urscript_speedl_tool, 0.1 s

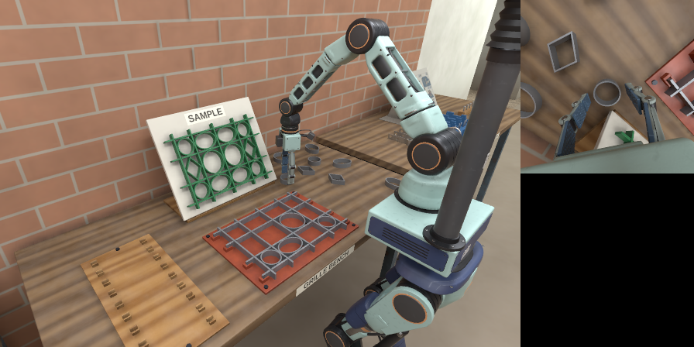R 111 615 1134, 0 100 1, 20 1 -98, 80. Base. Camera 650, 0 48 88, 100 0 0

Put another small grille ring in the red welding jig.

speedl(in_tool([0.000, 0.000, 0.000, 0.00, 0.00, 0.00]), a=5)
rq_move(165)
set_base([0.000, 0.000, 0.00])
